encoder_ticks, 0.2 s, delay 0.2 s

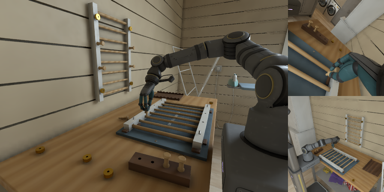R joints 70 60 72 93 -21 62 -80, 477 -57 105, -1 1 -100, 20 98 0, 3, tips 13 31 104, 20 45 105, 5 49 105. Torso joints 575. Base. Camera 216 474 309, 45 -86 -24, -89 -46 0
2847,2734,2869,3108,1807,2750,1136,3,13,31,104,20,45,105,5,49,105,575,0,0,2048

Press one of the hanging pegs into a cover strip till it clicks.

2738,2831,2791,2764,1796,2883,1083,0,13,39,102,20,43,104,5,43,103,575,0,0,2048
